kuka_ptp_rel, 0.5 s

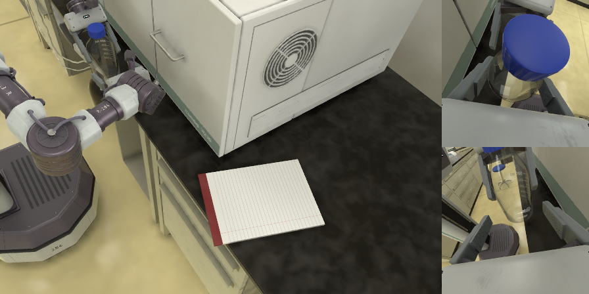R joints 35 79 -38 107 -55 53 -142, 392 -256 759, -3 94 -34, 100 3 0, 104. L joints 102 13 -106 119 -21 -11 -77, 392 -197 776, 3 -80 -60, -100 -2 -1, 83. Torso joints 611. Camera 112 -1113 1562, 39 46 -80, 82 -57 8

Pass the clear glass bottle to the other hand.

R: PTP_REL {A1 -0.90, A2 -0.08, A3 0.27, A4 1.11, A5 1.33, A6 -0.87, A7 1.01}
L: PTP_REL {A1 -0.05, A2 0.05, A3 -0.02, A4 0.28, A5 -0.01, A6 -0.26, A7 0.03}
L: GRIP(73.0)
